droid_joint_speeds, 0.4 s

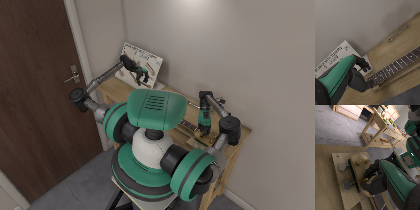R joints 100 0 -104 57 112 -115 -163, 469 -15 922, -1 2 -100, -76 -64 0, 18, tips 15 30 124, 23 64 125, 6 63 126, -10 41 66, -21 39 59. L joints 111 103 -83 114 89 -74 11, 417 464 1080, -1 0 -100, -100 1 1, 33, tips 15 -23 124, 23 -71 125, 6 -71 125, -10 -40 66, -21 -39 60. Torso joints 248. Base. Camera -370 -400 1890, 56 51 -65, 68 -73 0

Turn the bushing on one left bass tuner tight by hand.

[0.00, 0.01, 0.00, 0.01, 0.00, 0.00, 0.00, 0.90, -0.001, 0.011, 0.000, 0.002, -0.011, -0.001, 0.000, -0.013, 0.000, 0.000, 0.000, 0.000, 0.000, 0.000, 0.000, 0.00, 0.00, 0.00, 0.00, 0.00, 0.00, 0.00, 0.65, 0.000, 0.000, 0.000, 0.000, 0.000, 0.000, 0.000, 0.000, 0.000, 0.000, 0.000, 0.000, 0.000, 0.000, 0.000, 0.000, 0.000, 0.000, 0.000]
